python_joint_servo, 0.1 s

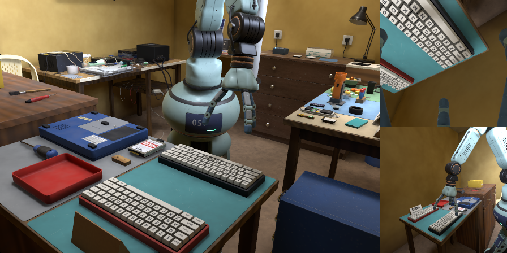R joints -9 15 121 -17 26 -47, 441 47 964, 22 -7 -97, 33 94 0, 142, tips 0 -82 146, 70 41 147, -71 41 147. Torso joints 286. Base. Camera 1238 -121 1257, -93 5 -35, 5 100 3
arm.servo_j([-0.163, 0.267, 2.112, -0.293, 0.449, -0.825])
arm.gripper.move(0.142)
arm.move_thumb(0.000, -0.082, 0.146)
arm.move_index(0.070, 0.041, 0.147)
arm.move_middle(-0.071, 0.041, 0.147)
torso.move(0.286)
base.move(0.000, 0.000, 0.000)

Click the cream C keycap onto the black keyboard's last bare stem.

arm.servo_j([-0.216, 0.183, 2.196, -0.508, 0.406, -0.382])
arm.move_thumb(0.000, -0.081, 0.147)
arm.move_index(0.071, 0.041, 0.147)
